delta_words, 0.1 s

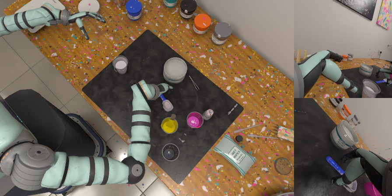R 60 1026 340, 5 100 -8, 85 0 53, 57, tips 13 4 104, 18 74 105, 3 74 105. L -226 872 583, 69 45 -56, -71 27 -65, 81, tips 13 10 103, 18 -89 104, 3 -89 105. Camera 1808, -1 95 30, 100 1 0

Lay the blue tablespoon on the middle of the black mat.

R left 1 up 18 near 1 open 1t500499500i500501500m500500500 L right 0
